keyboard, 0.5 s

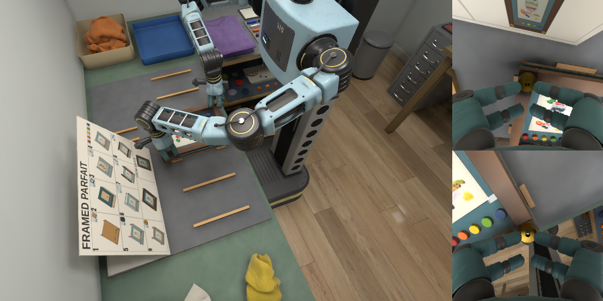R -38 798 754, 9 100 -2, 15 0 99, 15, tips 19 -15 108, 19 16 108, -19 12 107, -19 -12 107. L -218 799 510, 8 100 4, -49 0 87, 15, tips 19 15 108, 19 -16 108, -19 -13 107, -19 11 107. Base. Camera 1636, 0 84 54, 100 1 0

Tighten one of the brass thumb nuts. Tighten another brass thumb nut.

R> a17 f1 s13 e62 x15 ring 0 1 0 L> a5 s20 e62 x15 middle 0 -1 0
